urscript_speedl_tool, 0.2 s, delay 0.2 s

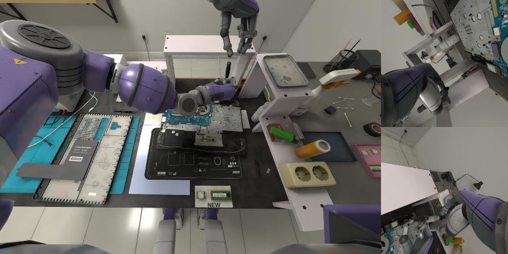R 133 227 368, 19 90 -38, 92 -3 39, 22, tips 15 28 124, 23 65 125, 6 65 125, -10 40 66. L 141 353 387, 33 9 94, -94 -3 33, 0, tips 20 -39 106, 19 -55 108, 7 -45 63, -10 -44 55. Base. Head 0 63. Camera 502, 0 89 45, 100 0 0

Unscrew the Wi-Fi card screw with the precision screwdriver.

speedl(in_tool([0.000, 0.000, 0.000, 0.00, 0.00, 0.00]), a=5) # right
rq_move(196) # right
set_thumb([0.000, 0.000, 0.000]) # right
set_index([0.000, 0.000, 0.000]) # right
set_middle([0.000, 0.000, 0.000]) # right
set_ring([0.000, 0.000, 0.000]) # right
speedl(in_tool([0.004, 0.003, -0.003, -0.02, -0.14, 0.11]), a=5) # left
rq_move(255) # left
set_thumb([-0.007, 0.001, 0.010]) # left
set_index([0.000, 0.000, 0.000]) # left
set_middle([0.000, 0.000, 0.000]) # left
set_ring([0.000, 0.000, 0.000]) # left
set_base([0.000, 0.000, 0.00])
set_head([0.00, 0.00])
